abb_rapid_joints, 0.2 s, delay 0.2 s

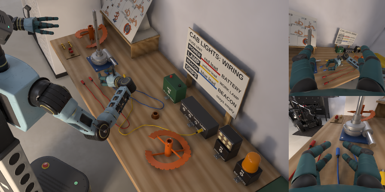R joints 16 20 -9 84 89 -71 16, 537 -105 44, 28 90 -33, 95 -30 0, 27, tips 19 -22 131, 19 22 131, -19 22 131, -19 -21 131. L joints 18 50 -2 140 -97 45 -77, 436 89 361, 53 -84 -7, -79 -53 31, 112, tips 19 66 131, 19 -66 131, -19 -66 131, -19 66 131. Torso joints 616. Base. Camera -453 -914 1180, 61 34 -72, 50 -87 1
T_ROB_R: MoveAbsJ [16.4,20.3,-9.0,84.0,88.7,-70.5,15.5], vmax, fine, tool0;
T_ROB_R: g_MoveTo 27.1;
T_ROB_R: Set_thumb [18.5,-21.6,131.1];
T_ROB_R: Set_index [18.6,21.6,130.9];
T_ROB_R: Set_middle [-18.6,21.9,131.2];
T_ROB_R: Set_ring [-18.6,-21.3,131.2];
T_ROB_L: MoveAbsJ [17.9,49.6,-2.0,140.5,-96.6,45.1,-76.9], vmax, fine, tool0;
T_ROB_L: g_MoveTo 111.7;
T_ROB_L: Set_thumb [18.6,66.1,131.0];
T_ROB_L: Set_index [18.6,-66.2,131.0];
T_ROB_L: Set_middle [-18.6,-66.2,131.0];
T_ROB_L: Set_ring [-18.6,66.2,131.0];
Set_torso [615.8];
Set_base [0.0,0.0,0.0];

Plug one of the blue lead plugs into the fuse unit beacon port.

T_ROB_R: MoveAbsJ [15.2,18.5,-9.6,83.2,86.7,-66.7,15.1], vmax, fine, tool0;
T_ROB_R: g_MoveTo 23.0;
T_ROB_R: Set_thumb [18.5,-20.3,131.7];
T_ROB_R: Set_index [18.6,20.1,131.1];
T_ROB_R: Set_middle [-18.6,19.8,131.4];
T_ROB_R: Set_ring [-18.6,-20.0,131.5];
Set_base [0.1,0.0,0.0];
